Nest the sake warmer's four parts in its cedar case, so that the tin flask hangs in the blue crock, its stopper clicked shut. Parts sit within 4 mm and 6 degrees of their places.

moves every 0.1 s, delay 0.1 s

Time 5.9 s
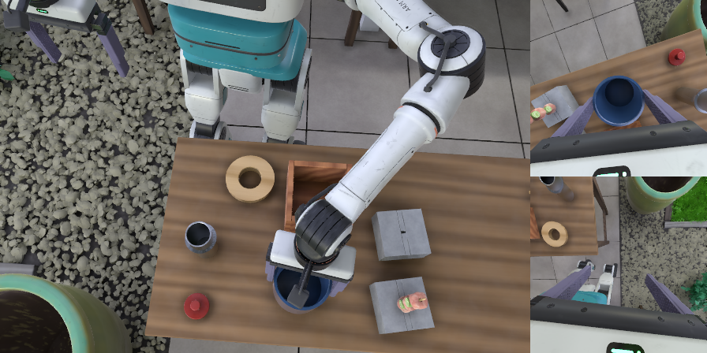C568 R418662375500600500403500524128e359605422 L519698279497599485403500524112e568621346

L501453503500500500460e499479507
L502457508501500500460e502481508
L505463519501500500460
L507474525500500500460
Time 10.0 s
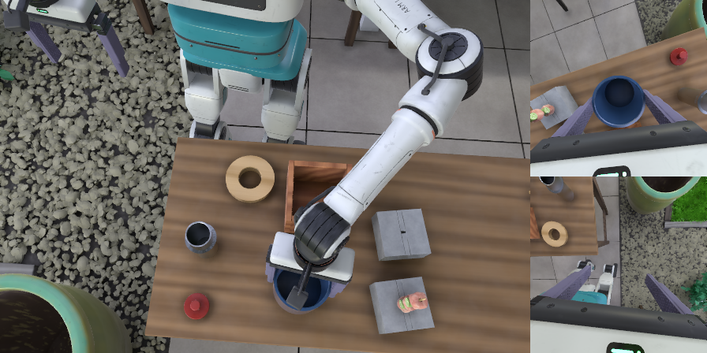C568 R418662375500600500403500524128e359604422 L519701278497599486403500524109e568621346

L500449503
L502452508e503479509
L505460520e513480514
L508469532e523484518
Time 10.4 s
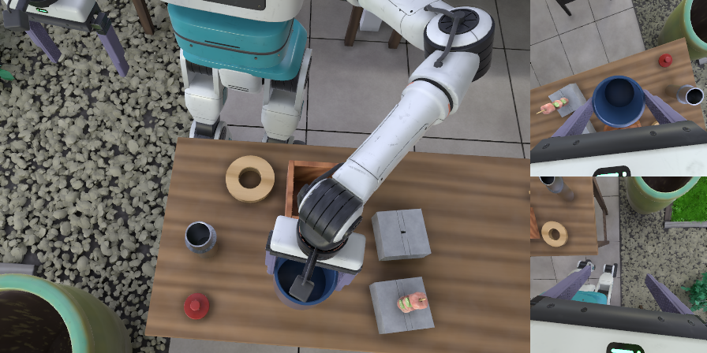C568 R418662375500600500403500524128e359605422 L519681281497599485403500524109e570612350

L511482541e530490521
L512493546e533495522
L512499548e533500523
L512500548e531503523
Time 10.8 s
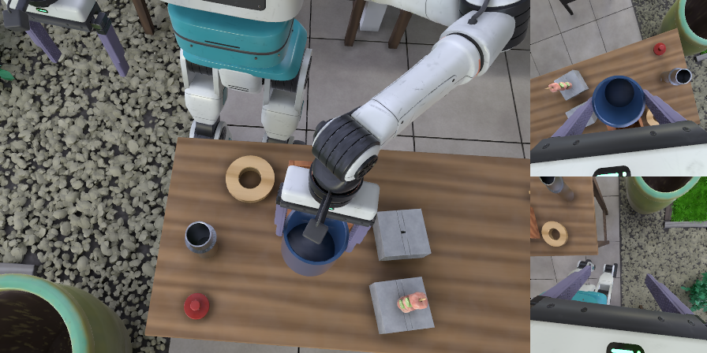C568 R418662375500600500403500524128e359605422 L524675302497599484403500524109e585610360

L512500548e528505522
L512499546e526506522
L510500539e520507518
L507502530e515507513
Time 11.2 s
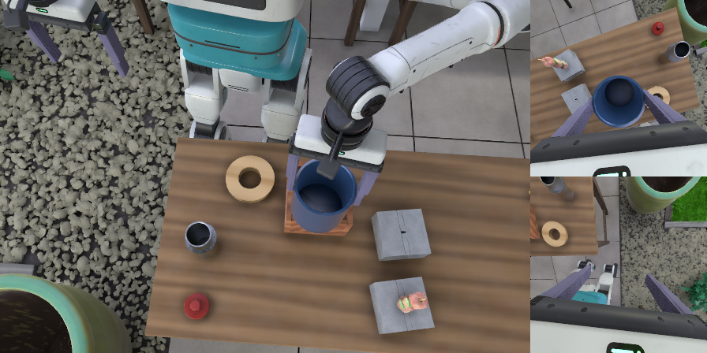C568 R418662376500600500403500524128e359605422 L529675320497599484403500524109e596613370

L504506517e509506507
L502509507e504505502
L500506502e501503500
Le500501500
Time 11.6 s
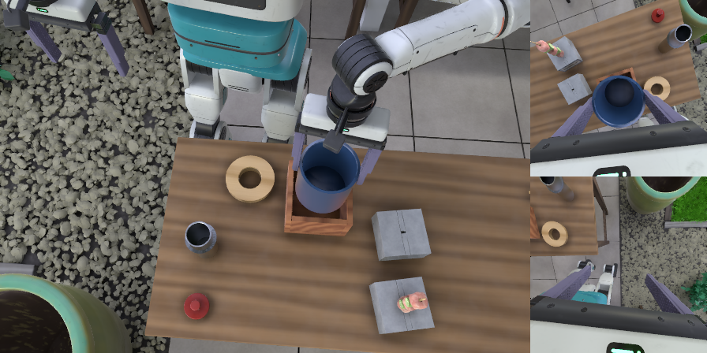C568 R418662375500600500403500524128e359605422 L530679326497599485403500524109e599615372

hold
hold
L500503500
L500508500
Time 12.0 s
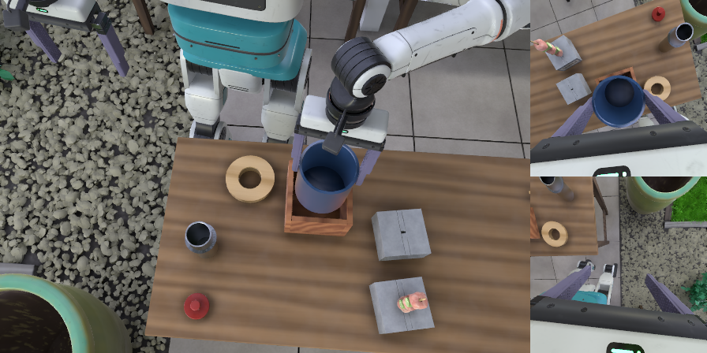C568 R418662376500600500403500524128e359605422 L530679326497599485403500524109e599615372

L500511501
L500511500
L500516500
L500523501e501505498
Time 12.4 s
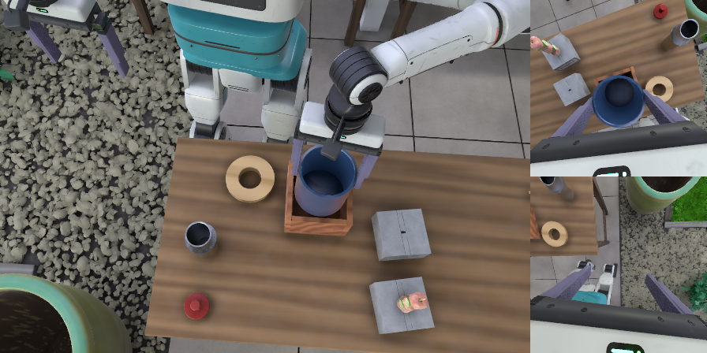C568 R418662376500600500403500524128e359605422 L530685326497599485403500524109e599618371

L500527501e501508496
L500528501e501515494
L500526501
L500521500
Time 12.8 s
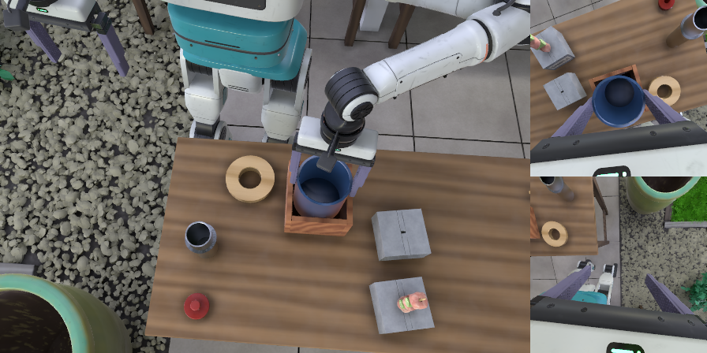C568 R418662376500600500403500524128e359605422 L530698326497599485403500524109e599623369

L500513500
L500507501
L500502501
hold
